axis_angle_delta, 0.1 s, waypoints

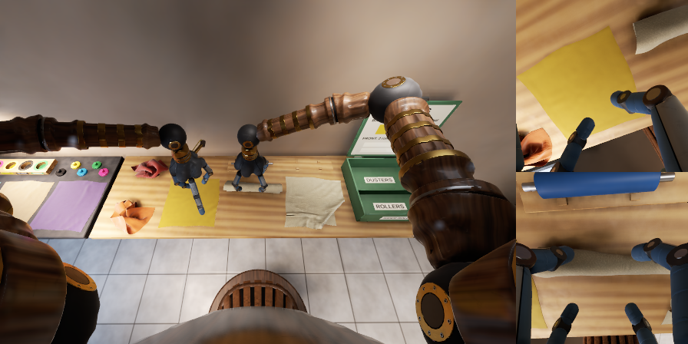R 590 32 90, 0 0 -100, -75 -66 0, 111, tips 0 -64 179, 67 0 179, 0 66 179, -67 0 179. L 541 264 138, 0 0 -100, 34 -94 0, 40, tips 0 30 179, 146 0 157, 0 -29 179, -146 0 157. Base. Head 0 56. Camera 109 2 872, 55 0 -83, 0 -100 0

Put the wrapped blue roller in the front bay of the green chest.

right position: 0.0 0.0 -2.9; rotation: -0.59 -0.55 -0.60 0.1; gripper: 9.5; thumb: 0.0 0.6 0.0; index: -0.9 0.0 0.0; middle: 0.0 -0.8 0.0; ring: 0.9 0.0 0.0
left position: 0.0 0.0 0.0; rotation: 0.06 -0.09 -0.99 0.5; gripper: 4.0; thumb: 0.0 0.0 0.0; index: 0.0 0.0 0.0; middle: 0.0 0.1 0.0; ring: 0.0 0.0 0.1
base: 0.0 0.0 0.0
head: 0.4 -0.1
